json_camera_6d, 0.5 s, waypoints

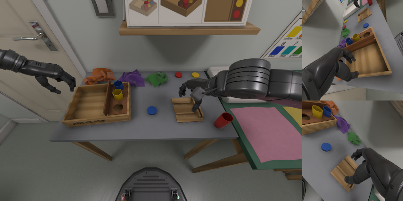R 155 2 439, -1 61 79, -35 -74 57, 70, tips 15 5 125, 24 89 125, 6 90 125, -10 40 66, -22 39 59. L -374 -47 453, 0 61 79, -91 33 -26, 35, tips 15 -22 124, 24 -71 125, 6 -72 125, -10 -40 66, -22 -39 59. Base. Head 0 42. Camera 470, 0 -62 -79
{"right": {"position": [0.155, 0.002, 0.439], "rotation": [-0.937, 0.271, -0.222, -0.350, -0.741, 0.573], "gripper": 0.070, "thumb": [0.015, 0.005, 0.125], "index": [0.024, 0.089, 0.125], "middle": [0.006, 0.090, 0.125], "ring": [-0.010, 0.040, 0.066], "little": [-0.022, 0.039, 0.059]}, "left": {"position": [-0.374, -0.047, 0.453], "rotation": [0.421, 0.715, -0.558, -0.907, 0.333, -0.257], "gripper": 0.035, "thumb": [0.015, -0.022, 0.124], "index": [0.024, -0.071, 0.125], "middle": [0.006, -0.072, 0.125], "ring": [-0.010, -0.040, 0.066], "little": [-0.022, -0.039, 0.059]}, "base": [0.000, 0.000, 0.000], "head": [-0.001, 0.732]}

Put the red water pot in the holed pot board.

{"right": {"position": [0.296, 0.057, 0.425], "rotation": [-0.964, 0.207, -0.165, -0.265, -0.758, 0.596], "gripper": 0.070, "thumb": [0.015, 0.005, 0.125], "index": [0.024, 0.088, 0.125], "middle": [0.006, 0.089, 0.125], "ring": [-0.010, 0.040, 0.066], "little": [-0.021, 0.039, 0.059]}, "left": {"position": [-0.373, -0.047, 0.452], "rotation": [0.420, 0.716, -0.557, -0.907, 0.332, -0.258], "gripper": 0.035, "thumb": [0.015, -0.021, 0.124], "index": [0.024, -0.072, 0.125], "middle": [0.006, -0.072, 0.125], "ring": [-0.010, -0.040, 0.066], "little": [-0.021, -0.040, 0.059]}, "base": [0.000, 0.000, 0.000], "head": [0.000, 0.732]}
